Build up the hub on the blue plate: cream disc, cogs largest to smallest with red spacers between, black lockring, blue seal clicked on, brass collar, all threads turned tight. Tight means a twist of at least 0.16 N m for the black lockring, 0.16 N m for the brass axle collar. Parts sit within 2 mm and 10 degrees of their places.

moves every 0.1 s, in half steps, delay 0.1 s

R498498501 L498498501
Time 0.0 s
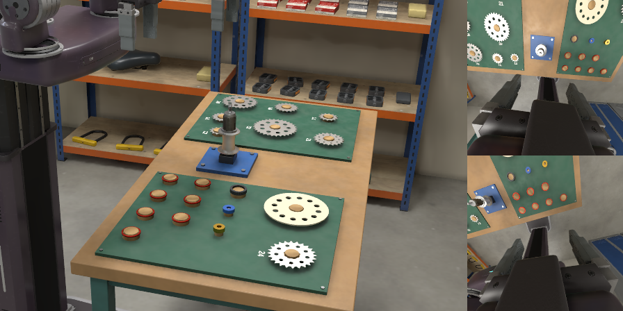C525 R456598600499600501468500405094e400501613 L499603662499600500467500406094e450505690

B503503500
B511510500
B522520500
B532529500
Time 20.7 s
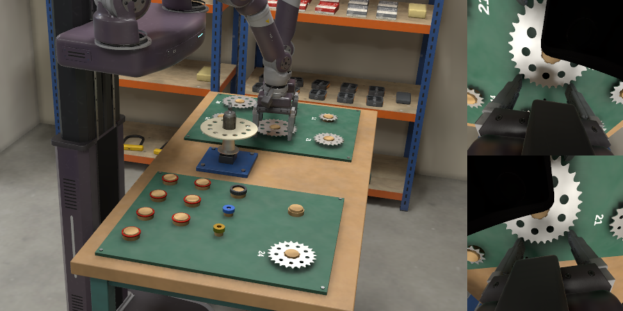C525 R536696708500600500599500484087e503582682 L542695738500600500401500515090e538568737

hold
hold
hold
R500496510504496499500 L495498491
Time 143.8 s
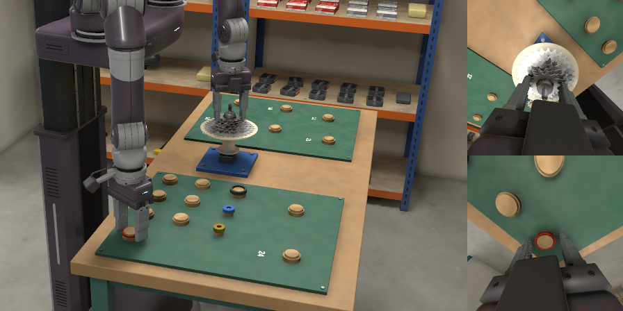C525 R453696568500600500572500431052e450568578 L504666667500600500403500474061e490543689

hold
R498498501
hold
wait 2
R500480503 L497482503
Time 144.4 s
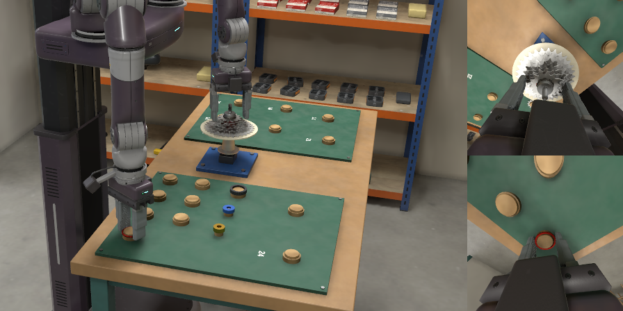C525 R453695568500600500572500431041e450568578 L504666667500600500403500474075e490543689

R501462507 L497466505499500498492
R508456522 L496460514
R519458542 L494468531500498500500
R532460564 L492490553500494500500
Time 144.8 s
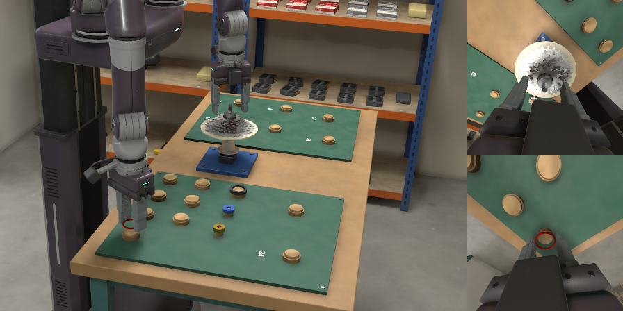C525 R454690570500600500572500431041e450562579 L504660668501600500403501474067e488538692

R542462582 L489516571500492500500
R547462591 L487538584500490500500
R547462594 L486552590500490500500
R548462595 L485562588500490500500
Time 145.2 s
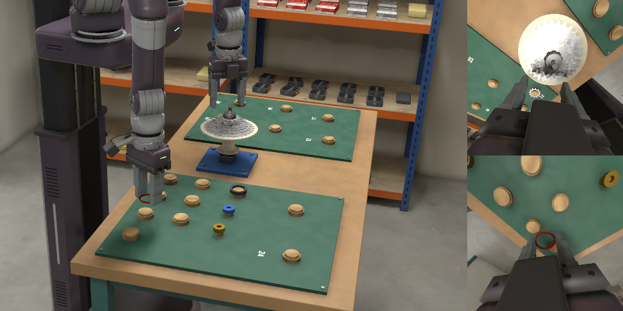C525 R462681585500600499572500431041e461553588 L502663682500600500405500469067e490538697

R548462595 L485566582500490500500
R547462594 L486570580500490500500
R547462594 L489568574500492500500
R548462595 L490562566500492500500
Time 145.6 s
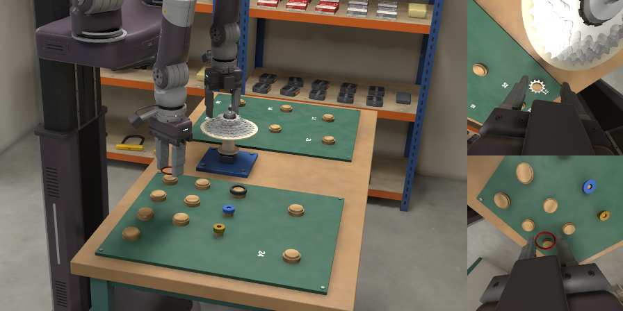C525 R472673605499600499572500431041e474545604 L499677699500600500408500462067e498550701

R548462595 L492552553
R548462593 L494536536500496497500
R547462591 L495522519
R547462591 L496510508
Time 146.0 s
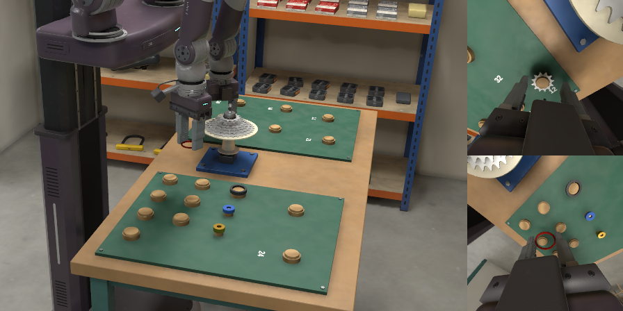C525 R483665625499600499572500431041e483537625 L498689711500600499409500458067e505562706

R547462591
R548462593e497482552 Le521506485
R550462591e485472582
R554462590e480478579 L498500501
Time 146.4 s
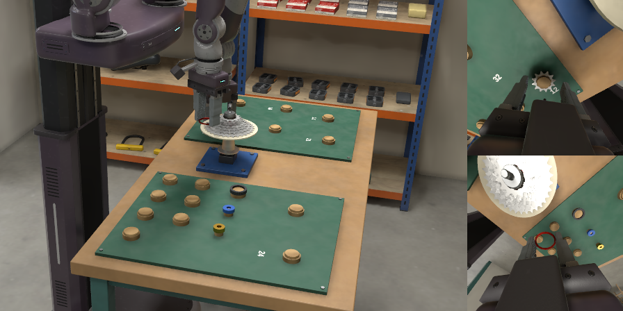C525 R492658644500600500572500431041e484531645 L497690712501600500409500458067e507564705

R550468588e484484568
R540484579e499500552
R534500563e508510540
R522522539e520524527
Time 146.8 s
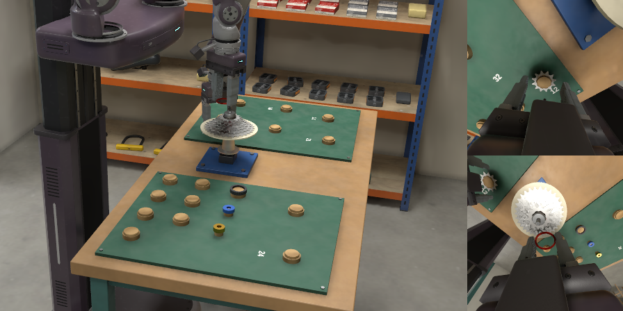C525 R502652662499600499572500431041e481527659 L497690712501600500409500458067e508564704

R512538521
R504538507
R498528501
R497514500
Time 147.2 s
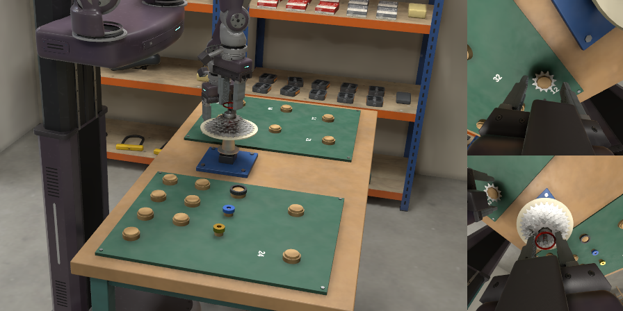C525 R505659668499600500572500431041e486533664 L498690712500600500409500458067e508564704

hold
hold
hold
hold
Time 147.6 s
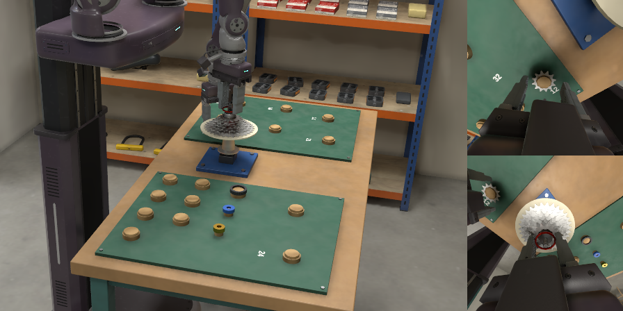C525 R505661668499600500572500431041e487535664 L497690712500600500409500458067e508564704

hold
L497498497
hold
R497498497
hold
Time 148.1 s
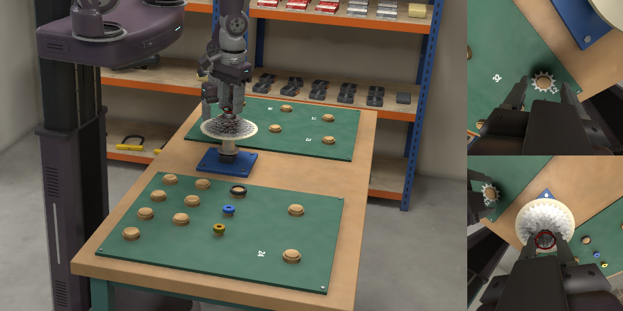C525 R505661668499600500572500431041e487535664 L497690711500600500409500458067e508564704

R497500500
hold
hold
hold
hold
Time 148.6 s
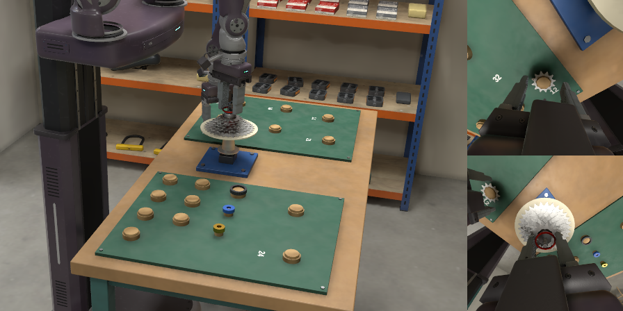C525 R505661668499600500572500431041e487535664 L497690711500600500409500458067e508564704

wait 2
R498504501 L498506504
R498510501 L498514507
R498512501 L498516507
R498512501 L500514503
R497512500 L498512501
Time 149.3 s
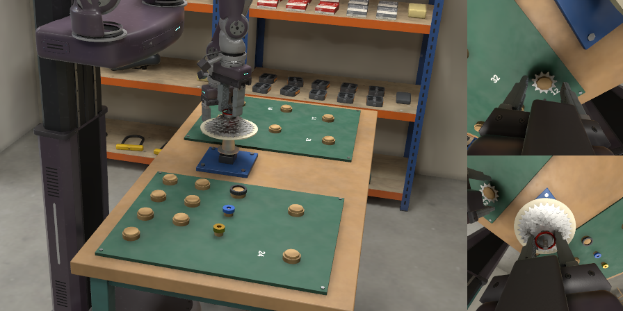C525 R505663668499600500572500431041e488537664 L497693712500600500409500458067e509567705

R497512500 L498510501500500500500
hold
hold
hold
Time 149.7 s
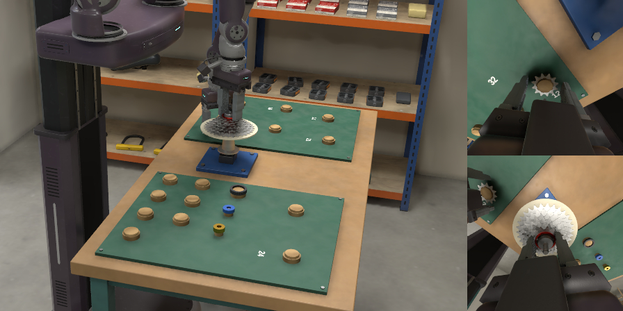C525 R505665668499600500572500431041e489539664 L497695713500600500409500458067e510569705

R497498500502500499516 L497500500500500500473
hold
hold
hold
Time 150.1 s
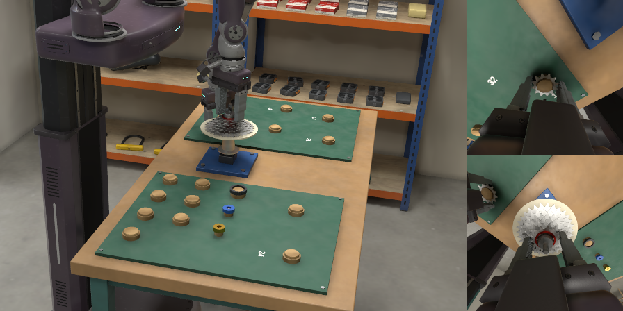C525 R505665668500600500572500431057e489539664 L497695713500600500409500458051e510569705

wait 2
R498482501 L500496500
R499462498 L500494500
R497446497 L497480500
R498440491 L497462497
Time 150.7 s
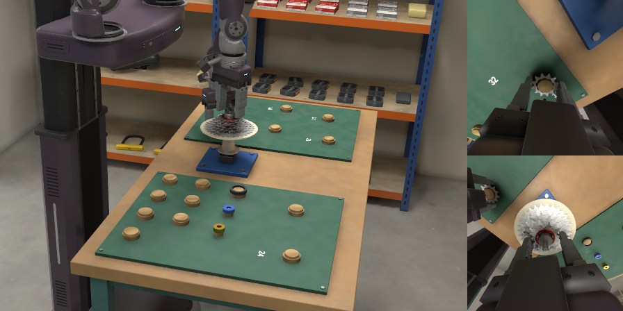C525 R505661668500600500572500431057e487536664 L498695713500600500409500458051e510569705

R501456473 L500446482500502500500
R503480451 L503434463500504500500
R507512427 L507426445501506502500
R511536413 L509424433501508502500
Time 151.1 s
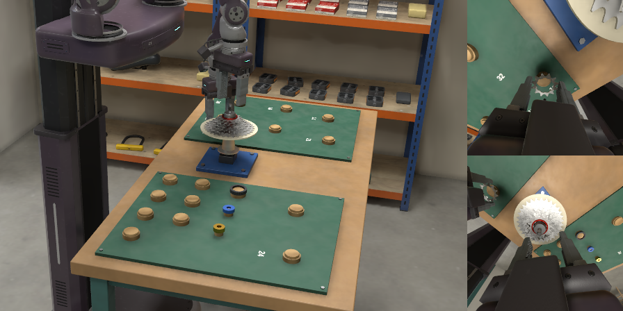C525 R506652662500600501572500431057e483528658 L498684709500600500409500459051e506558703

R513552409497500500500 L510424427500508500500
R510562411 L510422424500508500500
R508568416 L510422424500508500500
R509572420 L510426424500510500500
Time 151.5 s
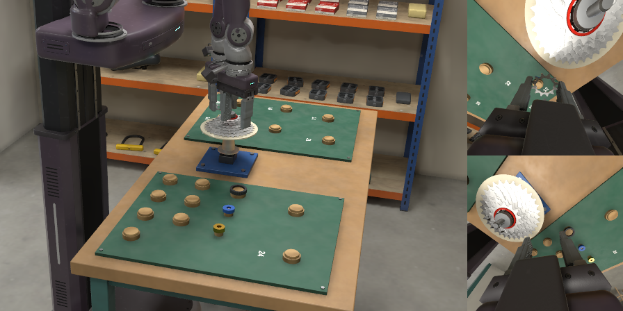C525 R509663644499600500573501431057e489537645 L500668694500600500407500464051e496541699

R508576425 L510434421500510500500
R508578431 L510442419501510502500
R505570441 L510466421501508502500
R504558452 L508490434498508501500
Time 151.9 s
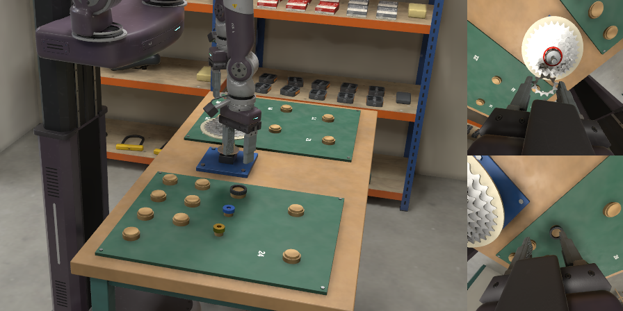C525 R511681626499600500572501431057e495556629 L503653675500600501404500472051e487531696

R504542468 L504518458
R502526483 L502534480
R501512494 L501536494
L500526503
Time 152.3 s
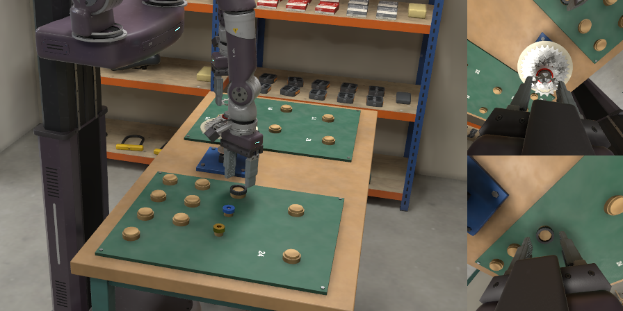C525 R512689620500600500572500431057e496563625 L504657667499600500403499474051e489537691

L498514504
hold
L498498501
hold
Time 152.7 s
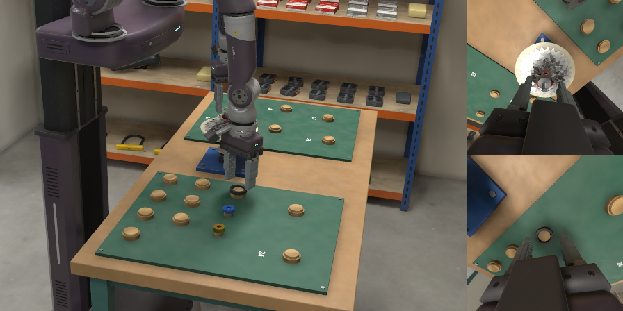C525 R512689620500600500572500431057e496563625 L504660667500600500403500474051e489538690

hold
hold
R498498504 L498498504
hold
R500498503
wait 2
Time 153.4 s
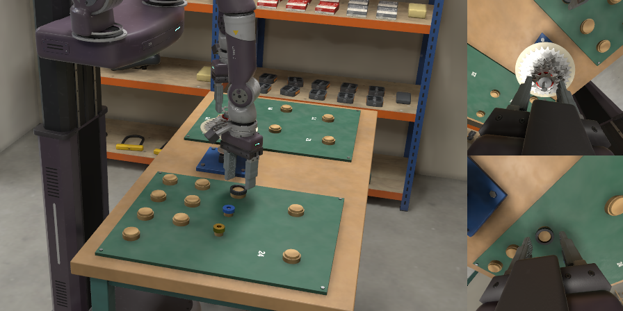C525 R512689620500600500572500431057e496563625 L504660667500600500403500474051e489538690

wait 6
R497502503 L498498507
R497508503 L498500510
R497510503 L498502507
R497510503 L498506504
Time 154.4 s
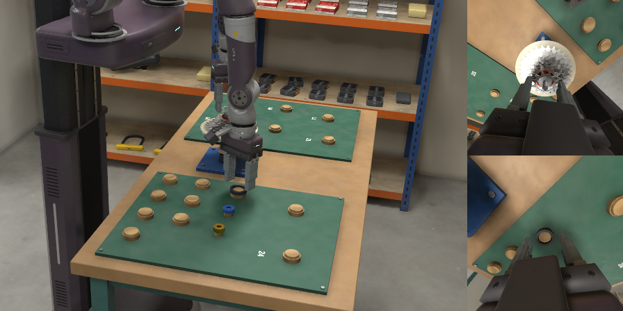C525 R512691620500600500572500431057e496564625 L504660668500600500403500474051e489538691

R496510501 L498508501
R496510501 L498510501
R498508501 L497510503
R500506503 L497510503
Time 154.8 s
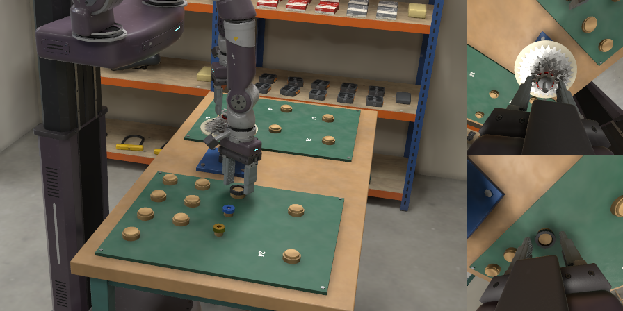C525 R512693620500600500572500431057e497567625 L504663668500600500403500474051e490540690

R498506501 L498508501
R497506503 L500508503
hold
hold
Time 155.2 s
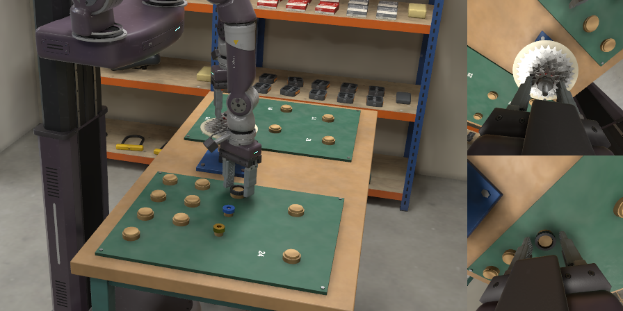C525 R511695620500600500572500431057e497568625 L504665668500600500403500474051e490541689

hold
R498498501500500500473 L498498501500500500516
hold
hold
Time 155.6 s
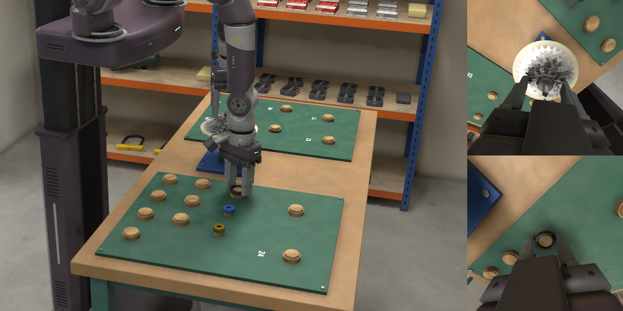C525 R511695620500600500572500431041e497568625 L504664668499600500403499474067e490541689

hold
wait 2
R500480503 L498482504
R499460506 L499462506
R495440522 L505448519
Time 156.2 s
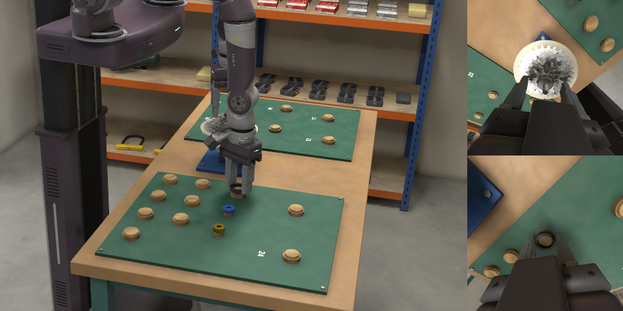C525 R512692620500600500572500431041e497567625 L504662668500600500403500474067e490540689

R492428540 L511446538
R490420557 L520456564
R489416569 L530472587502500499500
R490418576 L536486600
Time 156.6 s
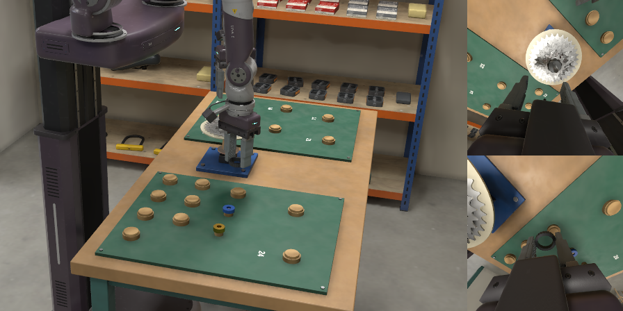C525 R510677629500600499572499431041e494553632 L508652678500600499403499474067e490531698

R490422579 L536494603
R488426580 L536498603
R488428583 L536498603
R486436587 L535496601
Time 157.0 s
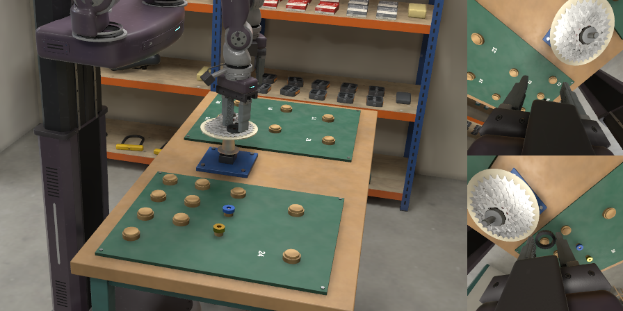C525 R508659647500600499572499431034e487534648 L517651701500600499403499474067e498527714

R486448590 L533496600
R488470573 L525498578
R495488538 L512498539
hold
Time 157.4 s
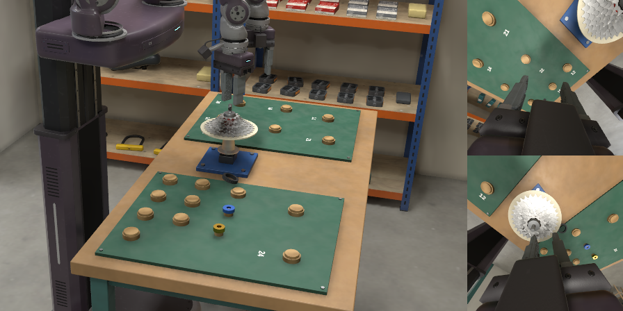C525 R506652661500600499572499431030e482528657 L522651717500600499403499474067e501527724

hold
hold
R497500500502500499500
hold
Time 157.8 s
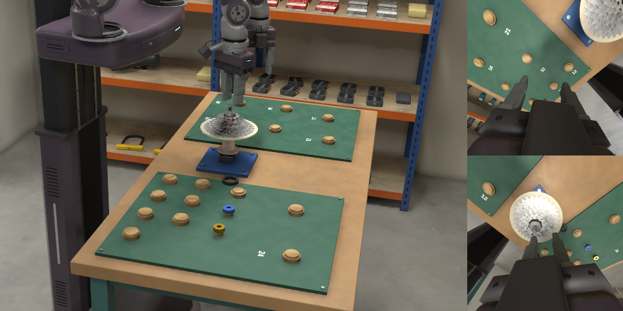C525 R506652661500600500572500431030e482528658 L522650717500600500403500474067e501527724

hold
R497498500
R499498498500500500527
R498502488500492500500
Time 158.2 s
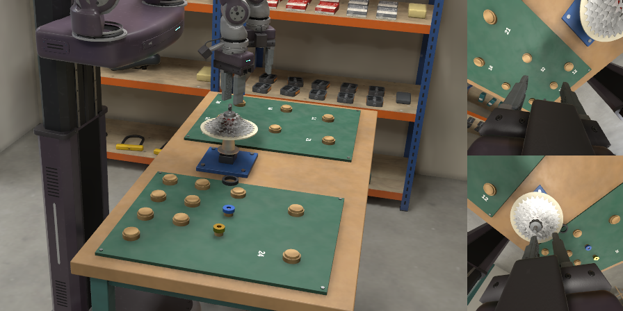C525 R506652662500600500572500431030e482528658 L522650717500600500403500474067e501527724

R497506474500480500500
R498510450500464500500
R498514429500450500500
R499520418499438498500
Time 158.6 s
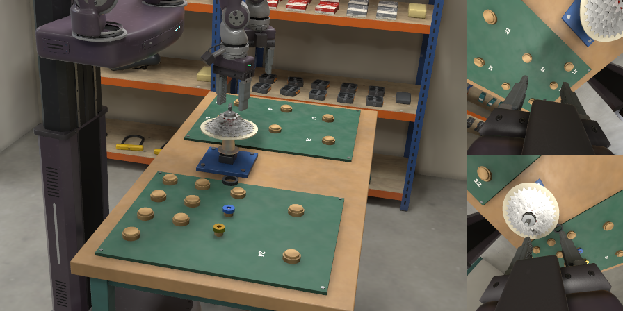C525 R506654654500600500584500446057e483529654 L522650717500600500403500474067e501527724

R501528416499430498500
R501542429497438500500
R499562446497454500500
R499578467499470498500
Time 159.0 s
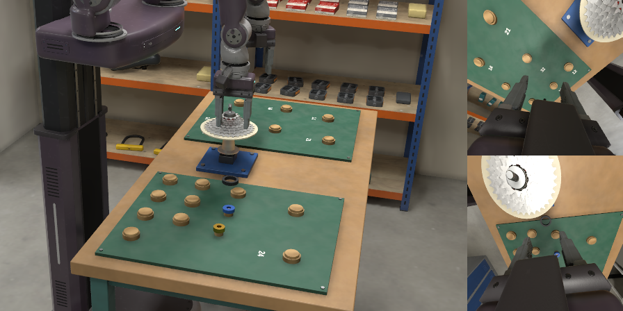C525 R507661638500600500599500489057e486535642 L522650717500600500403500474067e501527724

R500588484499480498500
R499584496499486498500
R500574500499488498500
R500560500499492498500
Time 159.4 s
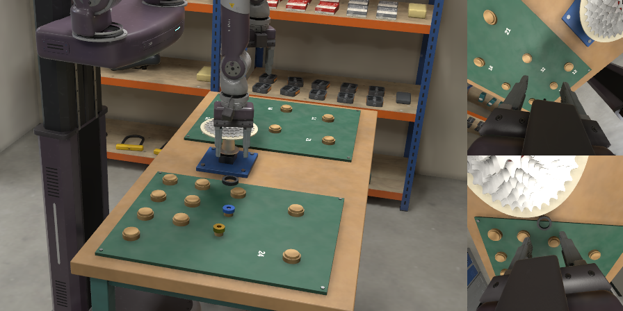C525 R507681635499600500600501504057e495554637 L522650717500600500403500474067e501526724

R498550501
R498538501
R500526500
R500516500
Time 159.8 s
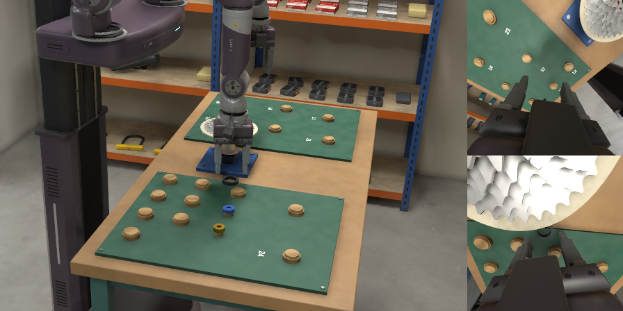C525 R507690635500600500600500506057e497561636 L522650717500600500403500474067e501526724

R498508501
R498502501
hold
R497498500500500500500
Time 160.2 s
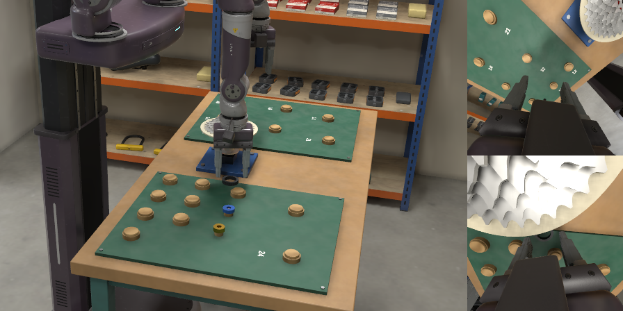C525 R507692635500600500600500506057e497564636 L522650717500600500403500474067e501526724

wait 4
R497498500
hold
R497500500
hold
hold
R497500500
R496510501
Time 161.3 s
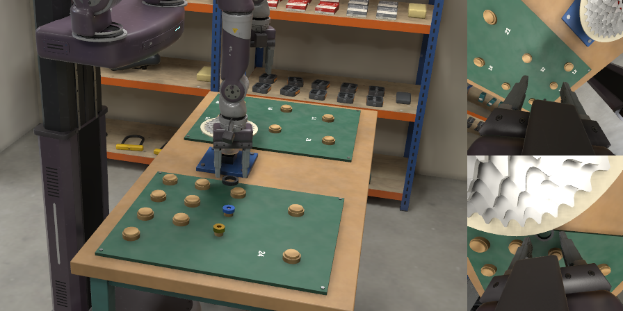C525 R507692635500600500600500506057e497564636 L522650717500600500403500474067e501526724

R495520504
R497522503
R498518501
R498512501
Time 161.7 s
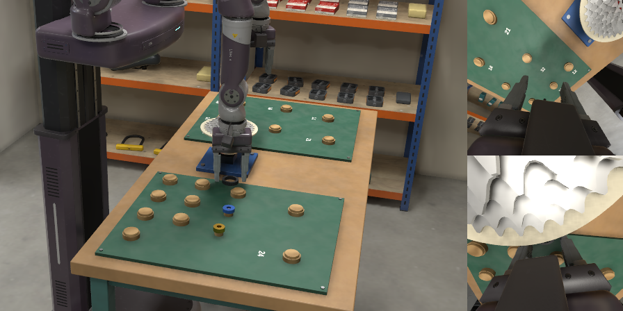C525 R506695635500600500600500506057e498568636 L522650717500600500403500474067e501526724

R498506501
hold
hold
R499498498500500500473
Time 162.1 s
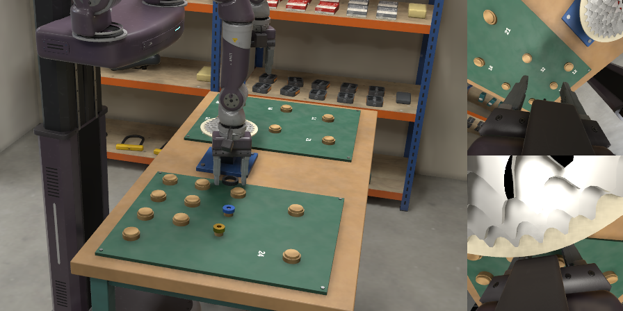C525 R506697635500600500600500506057e498570636 L522650717500600500403500474067e501526724

hold
R498498501
hold
hold
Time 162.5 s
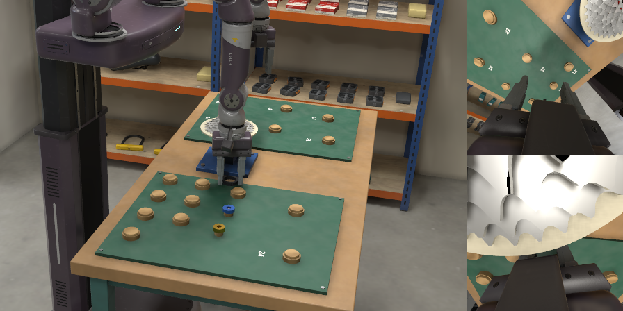C525 R506697635500600500600500506040e498570636 L522650717500600500403500474067e501527724

hold
R497480500e491484502
R497458500e484462503
R496430498
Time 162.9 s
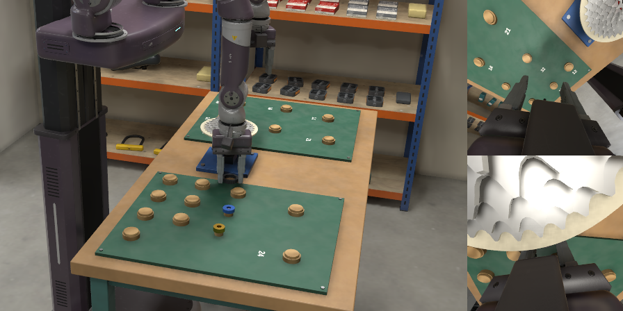C525 R506695635500600500600500506040e497568636 L522651717500600500403500474067e501527724

R496412498
R499402498500500500500
R497400500
R497402505
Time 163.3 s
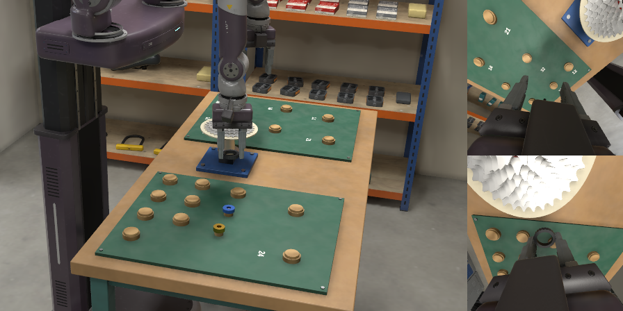C525 R506676635501600500600499506040e492552637 L522650717500600500403500474067e501527724

R497408513500506500500
R496428524501518502500
R496448532501530502500
R496460542501536502500
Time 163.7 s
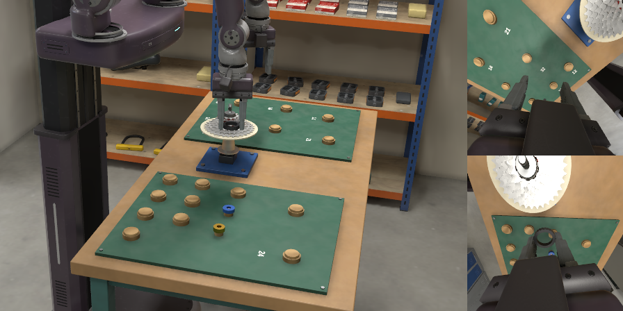C525 R506659638501600500600499497040e484535641 L522650717500600500403500474067e501527724

R496466548500538500500
R496472548500538500500
R494478549501536502500
R494486552501536502500
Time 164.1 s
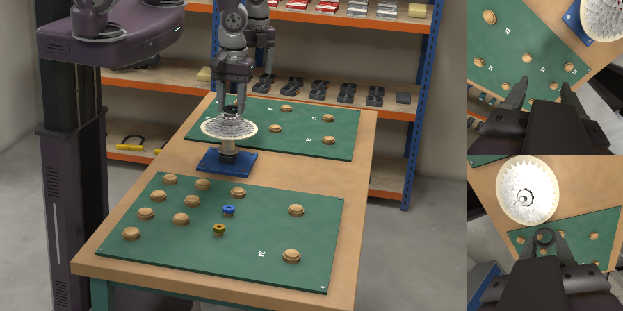C525 R505652648500600499595499469040e480529648 L522650717500600500403500474067e501527724

R497492552502538499500
R495498554502538499500
R494500552503536500500
R496504545503532500500
